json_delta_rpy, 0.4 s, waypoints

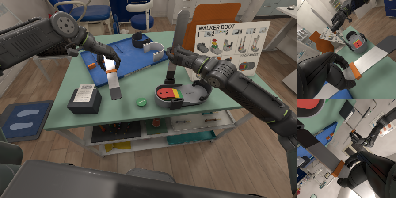R 588 -40 259, 96 27 0, -27 96 0, 35, tips 14 15 105, 19 62 105, 6 62 105, -9 36 47, -18 35 43. L 514 229 199, 1 -1 -100, -42 91 -1, 35, tips 13 -13 105, 19 -60 105, 6 -60 105, -8 -36 47, -18 -35 43. Base. Head 8 54. Camera 127 11 538, 58 8 -81, 14 -99 0

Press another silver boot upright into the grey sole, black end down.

{"right": {"position": {"x": -2.1, "y": -0.2, "z": -7.3}, "rotation": {"roll": -1.7, "pitch": -0.8, "yaw": 1.2}, "grip": 0.25, "thumb": {"thumb_x": 0.0, "thumb_y": 22.6, "thumb_z": -5.9}, "index": {"index_x": -0.3, "index_y": -10.3, "index_z": -1.8}, "middle": {"middle_x": -0.4, "middle_y": -9.6, "middle_z": -2.9}, "ring": {"ring_x": -0.2, "ring_y": 0.3, "ring_z": -0.1}, "little": {"little_x": 0.3, "little_y": 0.0, "little_z": 0.0}}, "left": {"position": {"x": -0.3, "y": 0.0, "z": 0.5}, "rotation": {"roll": 0.0, "pitch": 0.1, "yaw": 0.0}, "grip": 0.25, "thumb": {"thumb_x": 1.1, "thumb_y": -22.9, "thumb_z": -4.9}, "index": {"index_x": -0.3, "index_y": 10.7, "index_z": -2.8}, "middle": {"middle_x": -0.8, "middle_y": 10.4, "middle_z": -3.4}, "ring": {"ring_x": -0.1, "ring_y": 0.2, "ring_z": -0.3}, "little": {"little_x": 0.3, "little_y": 0.0, "little_z": 0.1}}}
